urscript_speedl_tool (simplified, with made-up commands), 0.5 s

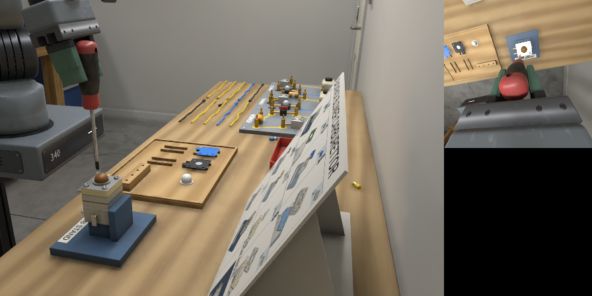R -209 129 638, 28 96 -8, -29 0 -96, 33. Base. Camera 1221, 0 36 93, 100 -1 0

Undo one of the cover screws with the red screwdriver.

speedl(in_tool([0.009, -0.019, 0.002, -0.56, 0.00, 1.80]), a=5)
rq_move(255)
set_base([0.000, 0.000, 0.000])
